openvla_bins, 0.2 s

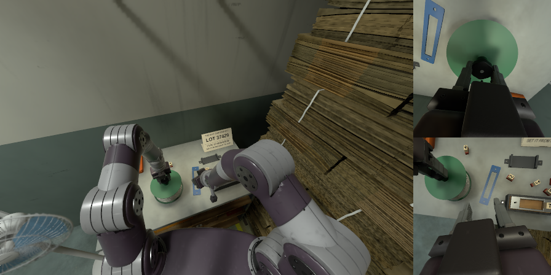R -39 213 717, -32 27 91, 82 -40 41, 52. L -244 244 799, 0 72 69, -90 30 -31, 44. Base. Camera 875, 0 -72 -70

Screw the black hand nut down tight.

128 128 128 128 128 128 142 128 128 128 128 129 129 93 128 128 128
